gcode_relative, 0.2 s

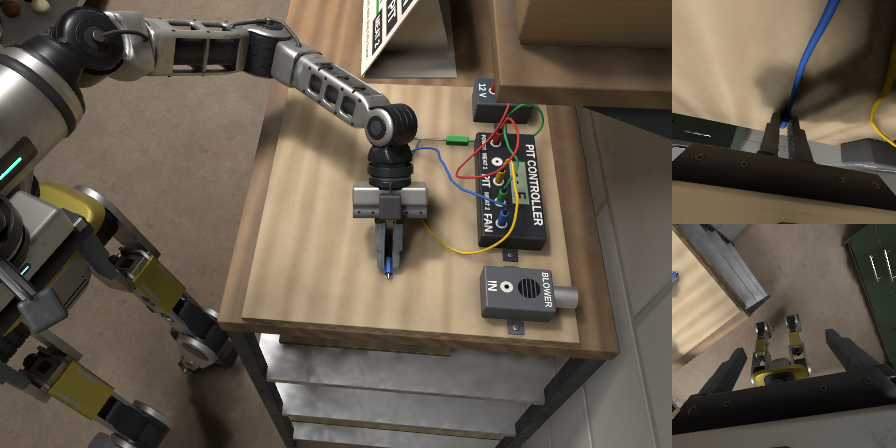R 324 -106 1194, 0 0 -100, 0 -100 0, 110. L 506 246 888, 27 -59 -76, 91 42 0, 12. Base. Camera 667 -175 1667, -28 48 -83, 89 45 -4

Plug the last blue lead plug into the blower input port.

T2 G91 G1 X3.5 Y-0.5 Z26.1 A1.2 B-0.4 C-0.5 S0.3
